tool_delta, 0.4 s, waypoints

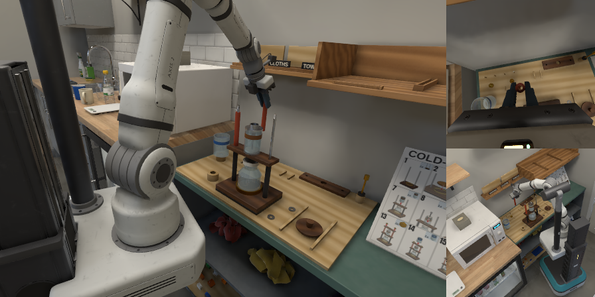R 173 203 924, 40 86 31, 62 0 -79, 17. Base. Camera 520, 1 40 92, 100 -4 0

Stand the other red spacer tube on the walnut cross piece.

R487585376499500501483 B500500500
